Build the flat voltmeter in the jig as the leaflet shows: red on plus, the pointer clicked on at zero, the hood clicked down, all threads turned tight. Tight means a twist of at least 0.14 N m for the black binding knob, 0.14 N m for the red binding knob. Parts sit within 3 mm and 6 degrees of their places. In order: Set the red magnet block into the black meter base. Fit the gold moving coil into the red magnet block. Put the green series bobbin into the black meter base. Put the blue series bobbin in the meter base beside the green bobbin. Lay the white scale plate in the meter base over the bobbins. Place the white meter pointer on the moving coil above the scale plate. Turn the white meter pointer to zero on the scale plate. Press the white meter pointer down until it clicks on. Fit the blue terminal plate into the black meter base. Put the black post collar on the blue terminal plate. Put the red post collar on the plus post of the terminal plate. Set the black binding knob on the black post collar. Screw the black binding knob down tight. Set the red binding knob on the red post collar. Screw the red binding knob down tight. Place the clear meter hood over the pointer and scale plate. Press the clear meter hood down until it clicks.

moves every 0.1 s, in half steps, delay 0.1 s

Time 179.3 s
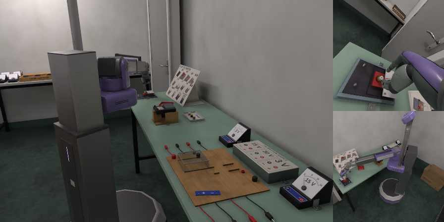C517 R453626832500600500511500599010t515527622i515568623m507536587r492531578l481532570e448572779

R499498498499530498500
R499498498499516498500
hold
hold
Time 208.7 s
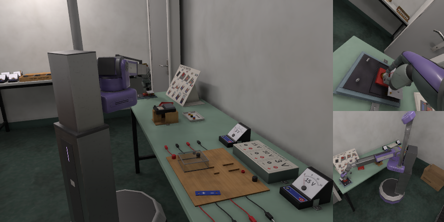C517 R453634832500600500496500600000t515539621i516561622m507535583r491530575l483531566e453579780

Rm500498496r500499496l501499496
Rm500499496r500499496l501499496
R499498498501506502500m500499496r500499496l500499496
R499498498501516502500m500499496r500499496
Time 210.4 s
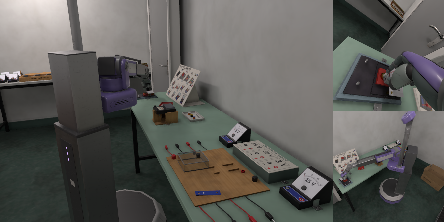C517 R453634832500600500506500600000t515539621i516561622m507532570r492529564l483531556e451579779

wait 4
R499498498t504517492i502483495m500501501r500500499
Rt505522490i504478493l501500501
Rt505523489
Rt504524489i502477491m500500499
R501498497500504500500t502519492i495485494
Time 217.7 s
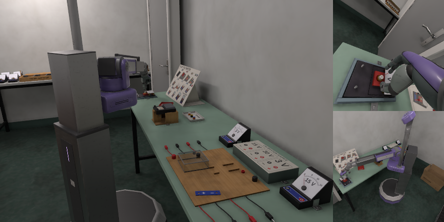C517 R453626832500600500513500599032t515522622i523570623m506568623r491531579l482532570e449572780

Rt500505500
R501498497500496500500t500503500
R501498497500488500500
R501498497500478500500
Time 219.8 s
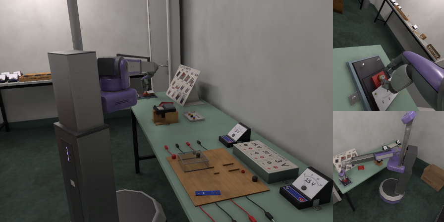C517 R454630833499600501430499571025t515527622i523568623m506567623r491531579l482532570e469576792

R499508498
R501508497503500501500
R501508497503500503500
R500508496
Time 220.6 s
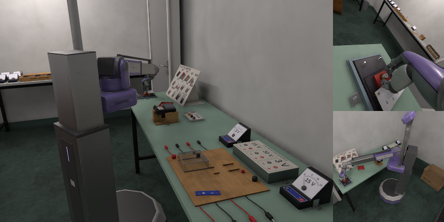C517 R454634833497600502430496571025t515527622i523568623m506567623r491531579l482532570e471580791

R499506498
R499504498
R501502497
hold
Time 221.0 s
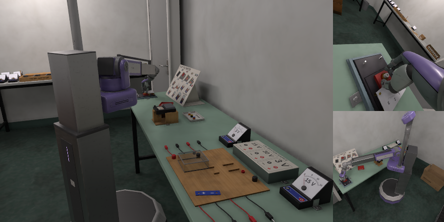C517 R453635833497600502430496571025t515527622i523568623m506567623r491531579l482532570e470581791

hold
Rt500502500i500497500m500498500
Rt500505500i500493500m500495500
Rt500506500i500493499m500494500
Rt500506500i500494499m500494500
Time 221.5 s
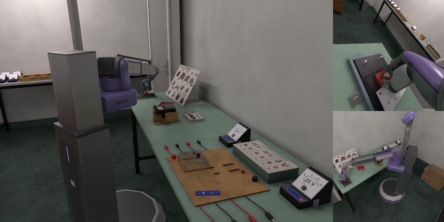C517 R454635833497600502430496571018t515530622i524563623m506564623r491531579l482532570e471581791

Rt500505499i500496499m500494499
Rt500505500m500494500
Rt499500500i500498500m500495500
Ri500501500m500499500
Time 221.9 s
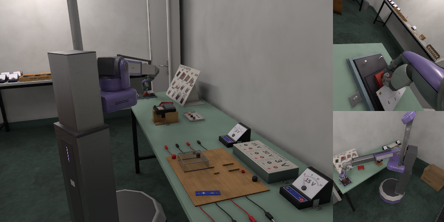C517 R454635833497600502430496571008t515535623i524558622m506558623r491531579l482532570e470581791

Rm500500499
Ri500498499
Ri500496499
Ri500498500
Rt500505498i500504501m500498499
Rt502517494i499499500m499493497r500499496l500500498
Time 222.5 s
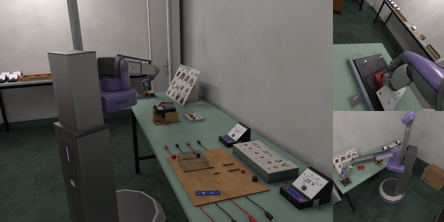C517 R453635833497600502430496571008t515535622i524558622m506558623r491531579l482532570e470581791

Rt503526488i498492497m499488494l501499496
Rt502521491i498492498r500499496
Rt502522489i499492497m499486493r501499496l502500496
Rt503524488i498491497m499485492r500499496l501500496
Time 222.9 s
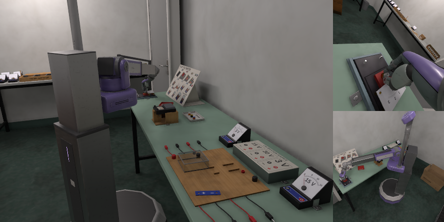C517 R454635833497600502430496571004t515539621i523558622m506558623r491531575l483531566e471581791

Rt503525487m499484492r500499496
R499498498r500499496l501499496
Ri499491497r500499496l501500496
hold
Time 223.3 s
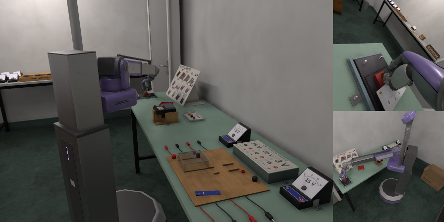C517 R454635833497600502430496571003t515539621i522558622m506558623r492529571l484531561e471581791

R499500498503500501500r500499496l500500497
R499500498503500503500
R499500498504500505500r500500496
R499500498504500505500
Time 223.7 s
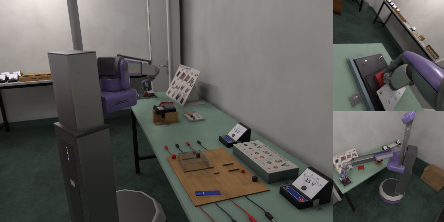C517 R454635833496600504430494571003t515539621i523557622m505558623r492528567l484531557e471582790

R499500498504500505500
R499500498504500505500m500484491r500500497
R499500498507500506500
R499502498507500506500i498490497m498483491
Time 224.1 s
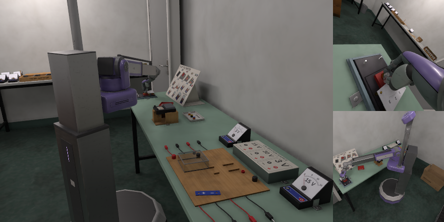C517 R454635833493599507430490571004t516540621i524558622m509559623r492528565l483531556e473584788

R498500496504500505500t502523489m495481490
R499500498504500505500
R499500498504500505500
R499502498505500506500
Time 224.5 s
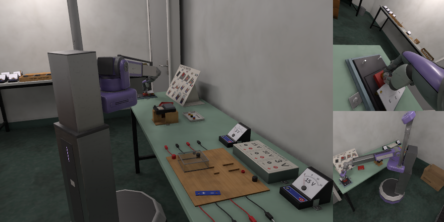C517 R454635833490599511431485570004t516540621i524559622m509559623r492528565l483531556e474585787

R499502498
hold
R499500498
hold
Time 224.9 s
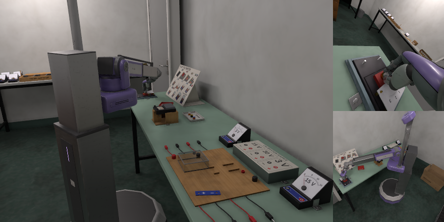C517 R454635833488598512431483570003t516540620i524559622m509557623r492528565l483531556e474585786

hold
hold
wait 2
R499502498503500503500
R501502497504500505500
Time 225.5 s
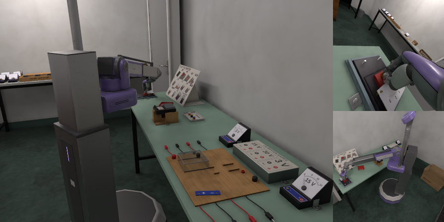C517 R454635833487598513431482570003t516540620i524559622m509557623r492528565l483531556e475586786

R501502497505500506500
R501502497505500506500
R499502498507500506500t503521490m496482490r500501498
R499502498507500506500
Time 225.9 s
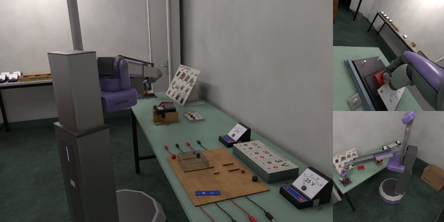C517 R454635833483597516432477569003t516540620i524559622m508557623r492528565l483531556e476587785

hold
R502502499504500505500
R502502499507500506500
R502502499507500506500
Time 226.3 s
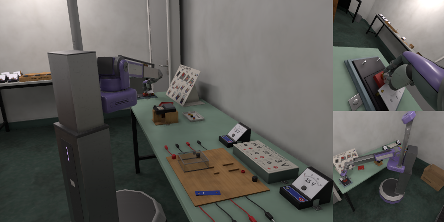C517 R454635833481596519432473568003t515540620i524559622m507557623r492529564l483531556e477589783

R500502500505500506500
R500502500505500506500
hold
hold
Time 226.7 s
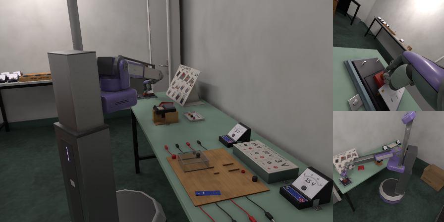C517 R454635832478595522433469567003t515540620i524559622m507557623r492529564l483531556e478590782

R500500500
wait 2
R500502500t505527485i497484494m498478486
R500504500503502503500t505528485i497483494
R500504500504502505500t505529484m498477486
R500506500505500506500m499478486
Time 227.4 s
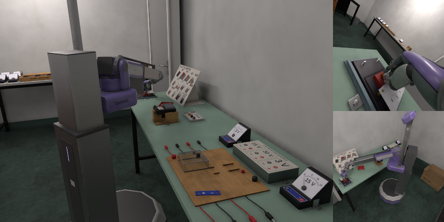C517 R454635832477595523434468568002t515540620i524558622m505556622r492529564l483531556e478590782

R500506500505500506500
R500508500504500505500
R498508501504500505500
R498508501505500506500
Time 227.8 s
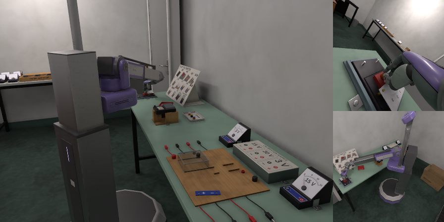C517 R454635832475594525434465566002t515540620i524558622m506556622r492529564l483531556e479592781

R500506500505500506500
R500508500505500506500
hold
R498508501504500505500t505528484i496482493m499479487
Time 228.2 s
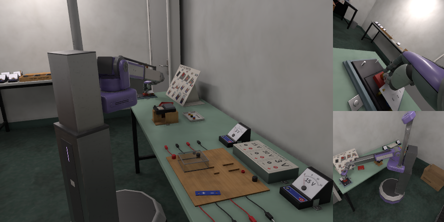C517 R454635832472592527435461565002t515541620i524559622m505556622r492529564l483531556e480593780

R498508501504500505500
Rt506532480i496484494m499488493
hold
R496506502
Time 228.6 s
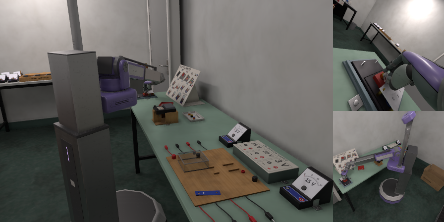C517 R455635832471591529436459565000t516541620i525560622m507552619r492529564l483531556e481594780

hold
hold
R494504501497500497500
R492504501492500493500
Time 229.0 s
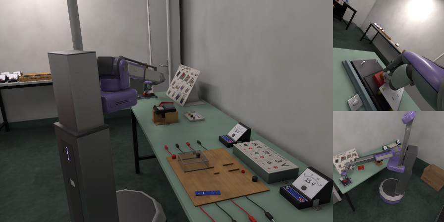C517 R455635832472592528435460565000t516541620i525560622m507551619r492529564l483531556e480594780

R493504503489500490500
R493504503486500489500
R493504503485500487500
R493504503486500489500t504525486i497487496m498492496
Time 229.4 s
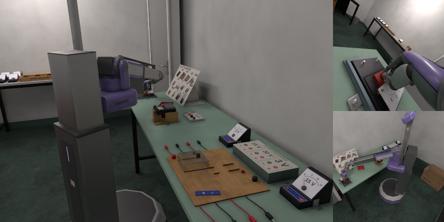C517 R454635833481596520433472568000t516541620i525559622m507551619r492529564l483531556e477589783

R494504501490500493500t501509496i499496499m499497499r500500499
Rt500499500i500501500m501501500r500500501l501500500
Ri500502500r499500500l499500500
Ri500502500m501503501r500500499l499500500
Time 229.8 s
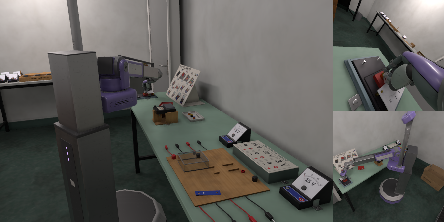C517 R454635833484597516432477569001t516539620i525560622m506550618r492529565l483531556e476587785

Rt500500499i500502500r500500499l500500501
Rt500498500i500504500m501506502l501500500
Rt500493500i500507500m501512503r500500503l500500502
Rt500490501m501517505l500500507
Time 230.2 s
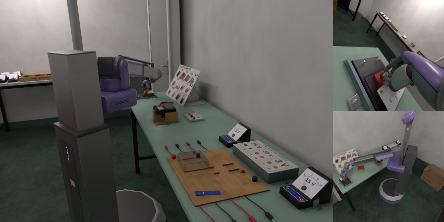C517 R454635833484597516432477570006t516537620i525565622m506551617r492529565l483531556e476587785

Rt499490502i499503501m500520507r499501509l500501510
R497500499t499495502m501523509l500501506
R497498499t498496502i499499500m500524508
R502492499i500498500m500503501r500501503l500501502
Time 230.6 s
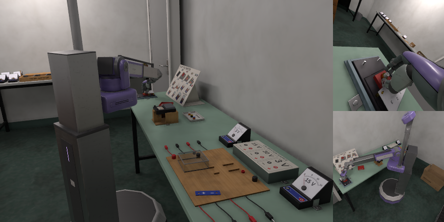C517 R453636833484597516432477570026t516529622i524568623m507573624r491530574l482531564e475587785

R502484499498502496500i500498500m500493499r500501503l500501503
R499478498493506494500i500498500r500501503l500501505
R497476499485514487500m500495499r500501502l500500505
R497476499479524483500t500498500i500502500m500501499
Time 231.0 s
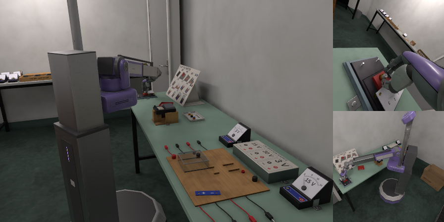C517 R454633833489599511434484574023t515528622i524565623m507566623r491531577l482532569e473582786

R496476500479536483500t500496500i500506500m500505500
R496480500484548488500t500493500i500509500m500509500
R496484500492556493500t500494500
R497488497497562497500
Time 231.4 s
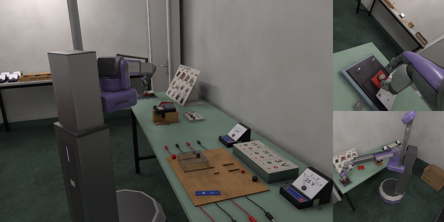C517 R453629833499600501460499592037t515522622i524574623m507574623r492531578l482532570e462575784

R496488495500562500500
R497488497502560499500
R497492497502546499500
R497494497502530499500
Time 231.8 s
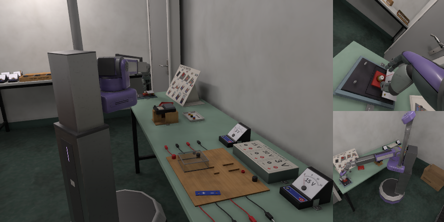C517 R453627833500600501500499600039t515521622i524575623m507575623r492531578l482532570e452573780

R498496496500514500500
R501498497
hold
hold
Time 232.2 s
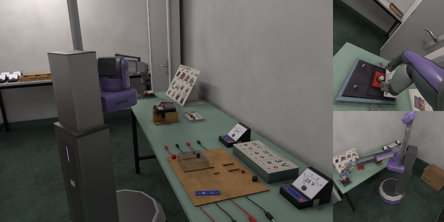C517 R453627833500600501506499600039t515521622i524575623m507575623r492531578l482532570e451573780

hold
Rt501499500i500502500m500499500
Rt500492501i498509500m499492497
Rt500482502i496519499m498479489
Rt500475500i495524496m499471477
Rt500477498i494519495m501471469
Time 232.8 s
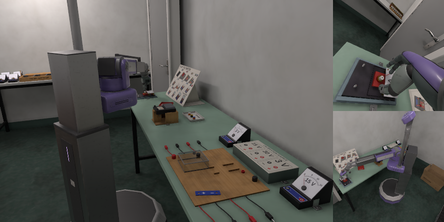C517 R453627833500600501506499600054t515504624i520593622m505555612r492531578l482532570e451573780

hold
Rm501492487
Rt500498500m500497495
hold
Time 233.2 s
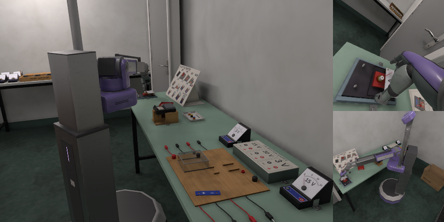C517 R453627833500600501506499600065t515490622i516603619m506536588r492531578l482532570e451573780

R503496492500504500500t500505500i499497501
R507494481499508498500t500509500i499494502m500500499
R516490462499514498500t500511500i499491503
R527486442500520500500t500510499i500490502
R538482419500528500500t500510493i500490496
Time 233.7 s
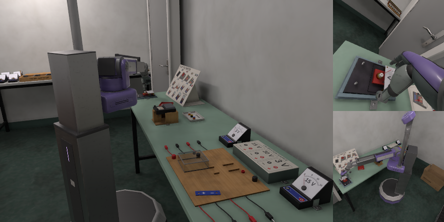C517 R455626828500600501513499599051t515500622i515596621m506536587r492531578l482532570e451572773

R551480398500536500500t500511488i500490491
R558478386500542500500t501509487i501490486
R564478379498544501500t501509490i501490487
R570480377497546499500t502509493i502490492
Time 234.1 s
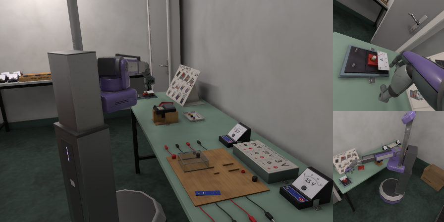C517 R465623808500600501538499593031t516513610i515582611m506536587r492531578l482532570e453568753

R575484379497546499500t501510496i501490497
R578490382499544498500t500505499i500497499
R584494384499544498500t501514496i502488495m500499497r500499496l501500498
R586498385497544499500t500501499i500498500m500501500r499500500l500501500
